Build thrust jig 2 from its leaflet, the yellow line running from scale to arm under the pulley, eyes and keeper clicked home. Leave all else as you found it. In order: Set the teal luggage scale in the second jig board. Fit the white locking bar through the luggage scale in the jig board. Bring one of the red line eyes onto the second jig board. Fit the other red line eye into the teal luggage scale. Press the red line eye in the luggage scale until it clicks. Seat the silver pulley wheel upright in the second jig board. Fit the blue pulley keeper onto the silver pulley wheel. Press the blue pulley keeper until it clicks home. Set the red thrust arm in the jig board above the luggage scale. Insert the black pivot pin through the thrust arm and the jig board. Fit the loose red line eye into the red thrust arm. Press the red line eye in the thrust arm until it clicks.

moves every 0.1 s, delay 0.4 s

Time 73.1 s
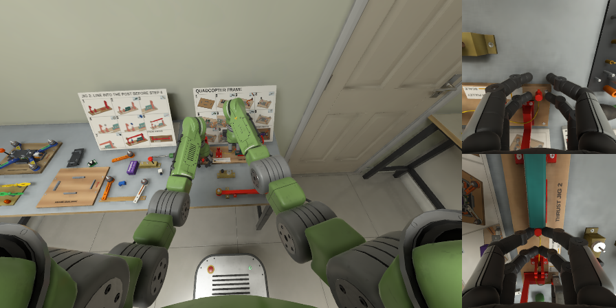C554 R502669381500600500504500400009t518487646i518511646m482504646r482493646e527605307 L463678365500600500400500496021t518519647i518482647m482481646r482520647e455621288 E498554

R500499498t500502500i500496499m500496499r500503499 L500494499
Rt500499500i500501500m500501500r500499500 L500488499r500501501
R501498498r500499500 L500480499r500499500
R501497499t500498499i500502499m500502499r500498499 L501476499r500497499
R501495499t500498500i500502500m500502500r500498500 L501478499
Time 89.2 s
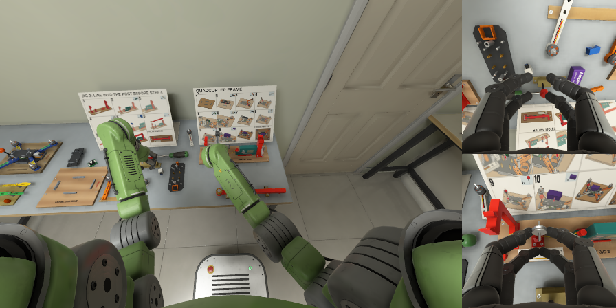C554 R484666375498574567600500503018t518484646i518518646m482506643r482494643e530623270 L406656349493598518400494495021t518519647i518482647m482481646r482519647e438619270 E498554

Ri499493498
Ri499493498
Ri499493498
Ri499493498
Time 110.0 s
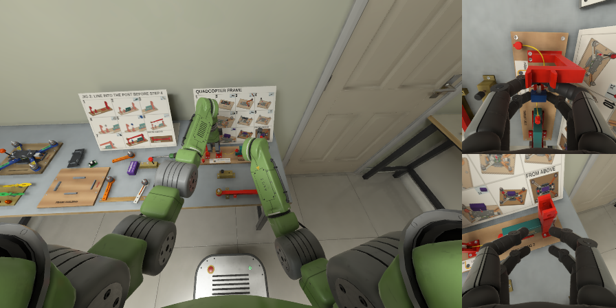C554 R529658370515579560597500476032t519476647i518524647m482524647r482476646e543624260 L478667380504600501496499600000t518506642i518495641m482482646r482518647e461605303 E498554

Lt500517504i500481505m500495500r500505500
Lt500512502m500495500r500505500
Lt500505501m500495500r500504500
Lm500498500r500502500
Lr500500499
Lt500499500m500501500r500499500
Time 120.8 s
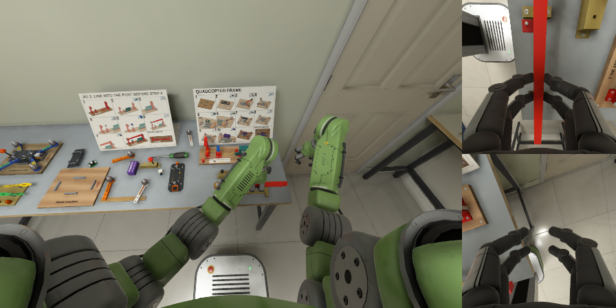C554 R584657355506598519597499476032t519476647i518524647m482524647r482476646e557612272 L523662333501600500498500600009t518512646i518487646m482487646r482512646e475615275 E498554

L475477553501499500500
L476475551
L478475547
L481480541
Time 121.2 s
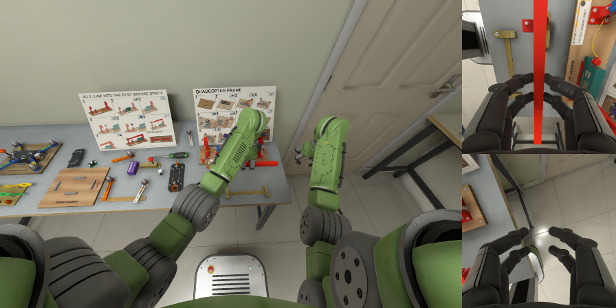C554 R584657355506598519597499476032t519476647i518524647m482524647r482476646e557612271 L513654354500600499497501600009t518512646i518487646m482487646r482512646e476604291 E498554

L487492527
L493504513
L497507503
hold
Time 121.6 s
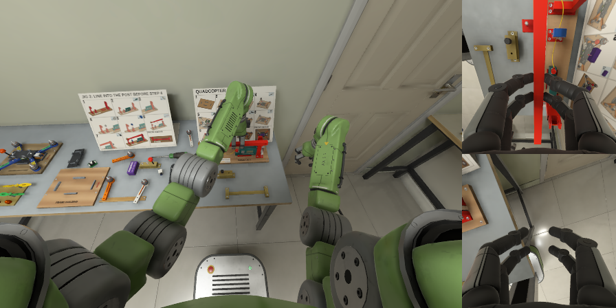C554 R584657355506598519597499476032t519476647i518524647m482524647r482476646e557612271 L504645375500600499496501600009t518512646i518487646m482487646r482512646e475591306 E498554

hold
hold
hold
hold
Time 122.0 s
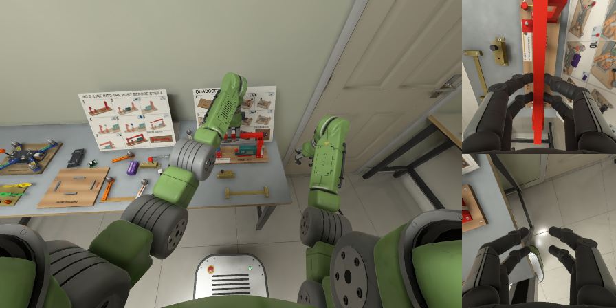C554 R584657355506598519597499476032t519476647i518524647m482524647r482476646e557612270 L501645381500600499496501600009t518512646i518487646m482487646r482512646e475589309 E498554

hold
hold
hold
hold
hold
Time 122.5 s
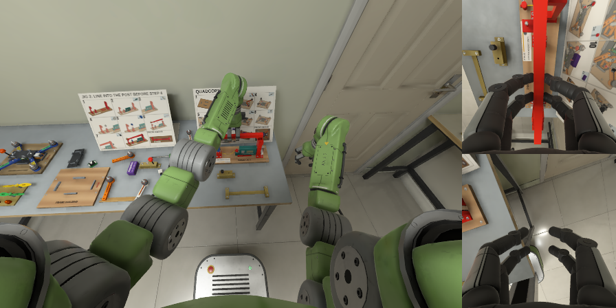C554 R584657355506598519597499476032t519476647i518524647m482524647r482476646e557612271 L501645381500600500496500600009t518512646i518487646m482487646r482512646e474590309 E498554

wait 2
L498502498
L497507498
L498510498
L499511498
L499511499
L499512498
L499509499
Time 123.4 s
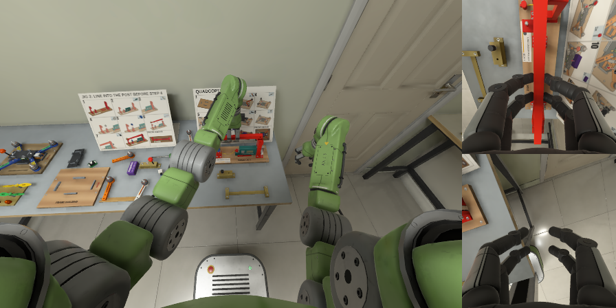C554 R584657355506598519597499476032t519476647i518524647m482524647r482476646e557612271 L501648381500600500496500600009t518512646i518487646m482487646r482512646e474591309 E498554

L501508498
L503503499
L504501498
R499499499 L503501498
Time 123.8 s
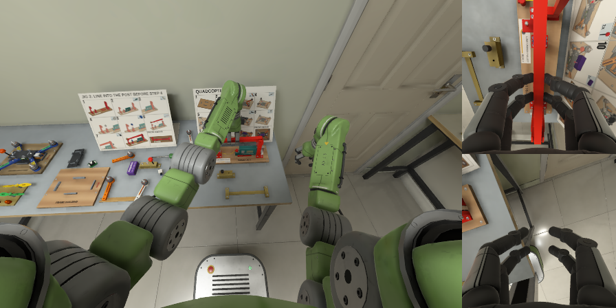C554 R584657355506598519597499476032t519476647i518524647m482524647r482476646e557612271 L501653381500600500496500600009t518512646i518487646m482487646r482512646e474593309 E498554

hold
L501500498500500499500
hold
hold
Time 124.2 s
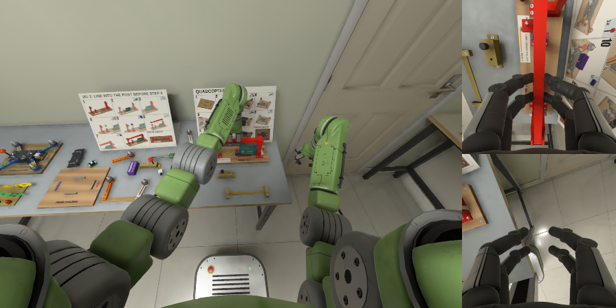C554 R584657355506598519597499476032t519476647i518524647m482524647r482476646e557612271 L502654382500600500496500600009t519512646i518487646m482487646r482512646e475594309 E498554

L500499499
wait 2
L500499498
Lt500474485i500537476m500537476r500463476
Lt500488495i500517493m500517493r500483493
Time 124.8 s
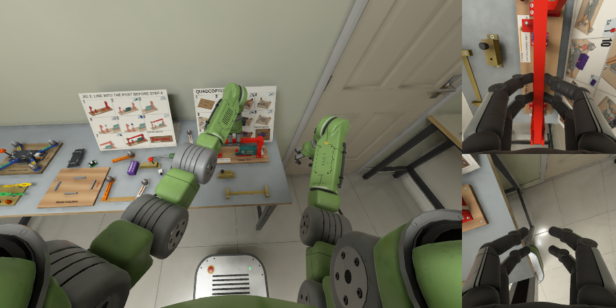C554 R584657355506598519597499476032t519476647i518524647m482524647r482476646e557612271 L502654382500600500496500600009t519512645i518487646m482487646r482512646e475594309 E498554

Lt500501500i500500501m500500501r500500501
Lt500501500i500499500m500499500r500501500
Lt500501500i500499500m500499500r500501500
Lt500501499i500498499m500499499r500501499
Lt500504499i500496499m500496499r500504499
Lt500507500i500493500m500493500r500507500
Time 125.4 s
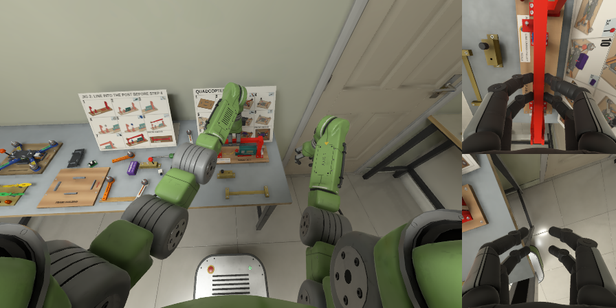C554 R584657355506598519597499476032t519476647i518524647m482524647r482476646e557612271 L502654382501600500496500600013t519514646i518485647m482485647r482514647e475594309 E498554

Li500494500
hold
hold
hold
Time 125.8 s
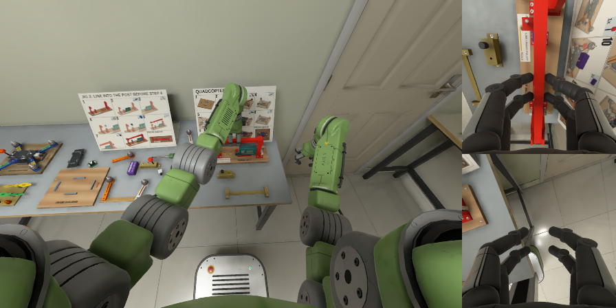C554 R584657355506598519597499476032t519476647i518524647m482524647r482476646e557612271 L502654381501600500496500600021t519518645i518482646m482482646r482518646e475594309 E498554

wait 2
R499491494 L500490498
R500483487 L499481496500500501500
R500473481e499500494 L495477483501502503500
R500469477 L489482466503504507500t500499500i500501500m500502500r500498500
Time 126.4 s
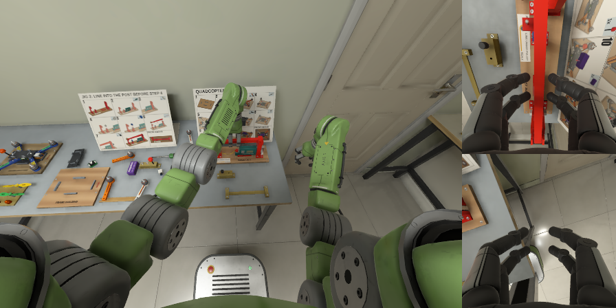C554 R584657355506598519597499476032t519476647i518524647m482524647r482476646e557612271 L502654381501600500496500600028t519522646i518478646m482478646r482522647e475594309 E498554

R499472480e500501496 L484494451505507513500t500498500i500503500m500504499r500496499
R499480485 L482505443507510519500t500490497i500514496m500515495r500484495
R500489492 L484512444507512523500t500498500i500502500m500501500r500499500
R500496497 L486514451507513526500t500494498i500509497m500509497r500490497
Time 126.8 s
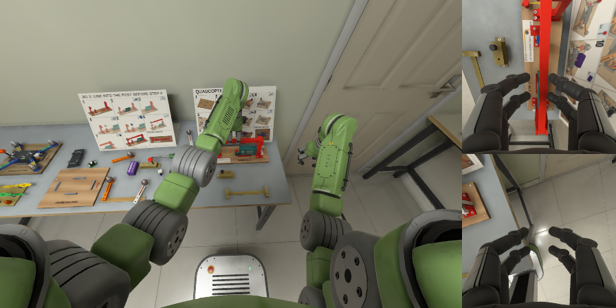C554 R584650349506598519597499476032t519476647i518524647m482524647r482476646e556611268 L501648377498600501498499600028t519522646i518478646m482478646r482522647e475593306 E498554

L489515460506513528500t500504502i500495502m500494503r500507502
L491516466506513529500i500496502r500505502
L493516472505512529500
L495516479504511529500
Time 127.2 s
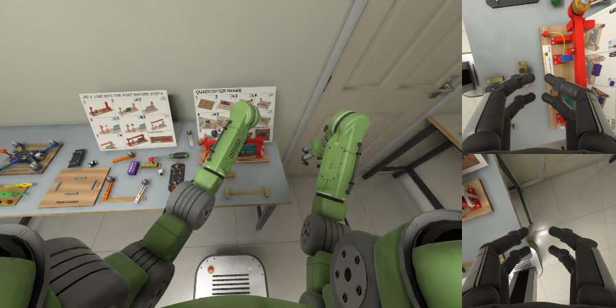C554 R584643345506598519597499476032t519476647i518524647m482524647r482476646e556611266 L494650357473595514514489599015t519516645i518485645m482486644r482514645e474605285 E498554

L501516497503510527500
L507517514502508523500m500499500
L504517517501505514500
L497516510501502505500
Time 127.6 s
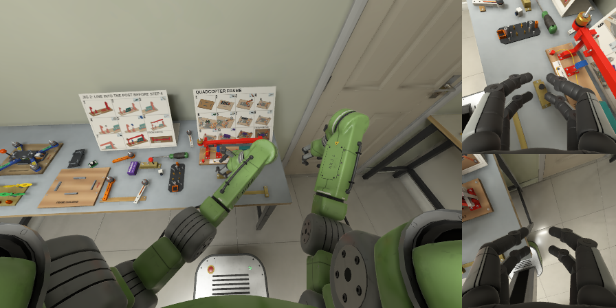C554 R584643345506598519597499476032t519476647i518524647m482524647r482476646e556611266 L490655344441575530536491593022t519519646i518481646m482482647r482518647e474611269 E498554

L494510503
hold
L498500499
L499500499
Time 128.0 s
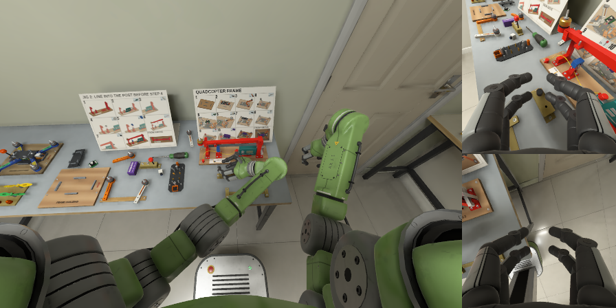C554 R584644345506598519597499476032t519476647i518524647m482524647r482476646e555611266 L490663348426556538545500589022t519519646i518481647m482481647r482519647e482614272 E498554

hold
hold
hold
hold
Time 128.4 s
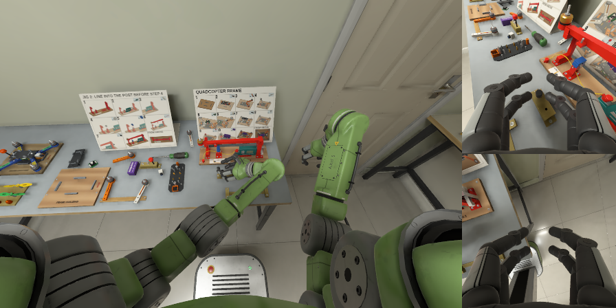C554 R584643345506598519597499476032t519476647i518524647m482524647r482476646e556611266 L490664349426556538546500589022t519519646i518481647m482481647r482519647e482615272 E498554

hold
hold
L496504501e499508501
L492509503500500501500e497511501
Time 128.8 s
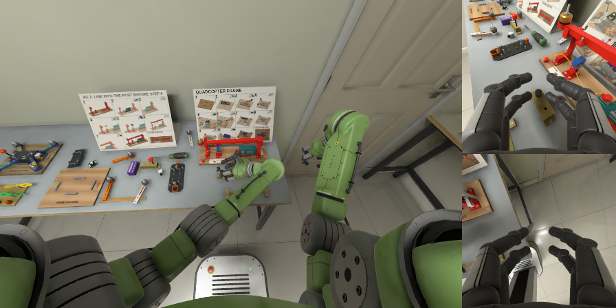C554 R584643345506598519597499476032t519476647i518524647m482524647r482476646e556611266 L490664349426556538546500589022t519519646i518481647m482481647r482519647e481615272 E498554

L491512503e497508501
L493510502
L496506500
hold
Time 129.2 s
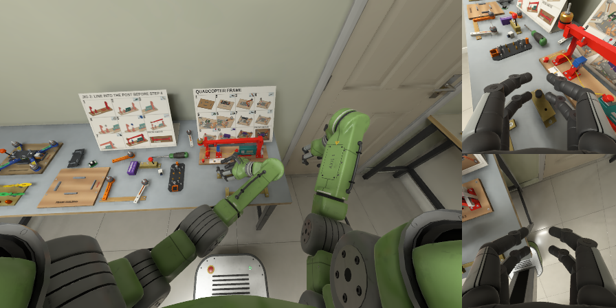C554 R584642345506598519597499476032t519476647i518524647m482524647r482476646e556610266 L489664349426556538546500589022t519519646i518481647m482481647r482519647e481614272 E498554

L499499499
Lt500498500i500503500m500503500r500497500
Lt500495500i500505500m500505500r500495500
Lm500505500r500495500
